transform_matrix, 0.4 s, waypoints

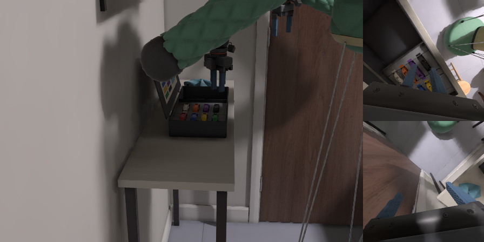R 644 -450 255, 0 0 -100, 0 100 0, 110. L 595 81 123, 0 0 -100, -98 20 0, 34. Base. Camera -383 1341 593, 63 -69 -35, -74 -67 -2
right matrix: -1.000 0.000 -0.003 0.644 0.000 1.000 0.002 -0.450 0.003 0.002 -1.000 0.255; gripper: 0.110
left matrix: -0.201 -0.980 0.002 0.595 -0.980 0.201 -0.001 0.081 0.000 -0.002 -1.000 0.123; gripper: 0.034
base: 0.000 0.000 0.000

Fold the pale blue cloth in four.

right matrix: -1.000 0.000 -0.001 0.644 0.000 1.000 0.001 -0.450 0.001 0.001 -1.000 0.211
left matrix: -0.201 -0.980 0.002 0.594 -0.980 0.201 -0.001 0.081 0.000 -0.002 -1.000 0.122
